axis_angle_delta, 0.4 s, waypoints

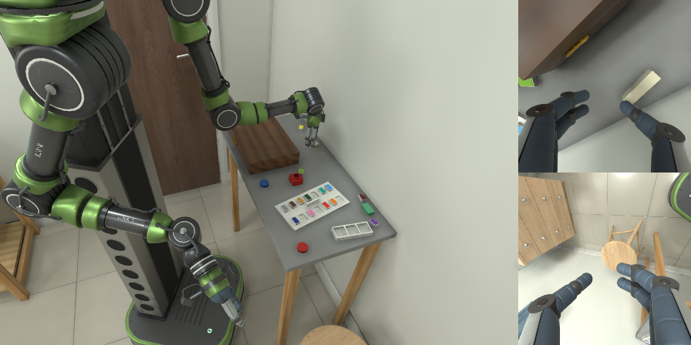R 332 -307 915, 47 -17 -87, -50 76 -42, 34, tips 0 -26 145, 12 25 146, -12 25 146. L 474 502 864, 6 -5 -100, 20 98 -4, 42, tips 0 30 145, 12 -29 147, -12 -29 147. Base. Camera 431 -625 1700, -12 72 -68, 98 18 2

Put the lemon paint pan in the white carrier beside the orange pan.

right position: 0.0 0.1 0.0; rotation: -0.93 0.23 -0.29 0.1; gripper: 3.4; thumb: 0.0 0.1 0.0; index: 0.0 0.0 0.0; middle: 0.0 0.0 0.0
left position: -5.9 16.6 -0.8; rotation: 0.03 -0.07 1.00 5.4; gripper: 4.2; thumb: 0.0 0.0 0.0; index: 0.0 0.0 0.0; middle: 0.0 0.0 0.0
base: 0.0 0.0 0.0
